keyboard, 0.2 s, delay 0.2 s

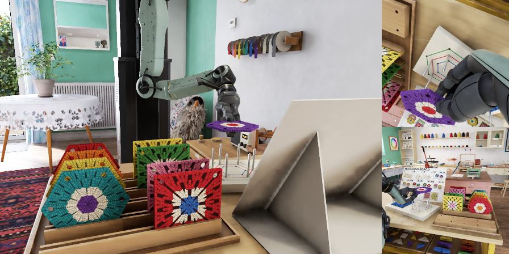R 116 148 794, 4 1 -100, 3 100 1, 1, tips 19 46 149, 31 65 150, 8 67 150, -13 52 67. Camera 304, 0 20 98, 100 -2 0

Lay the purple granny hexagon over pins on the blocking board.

> f10 w1 x1
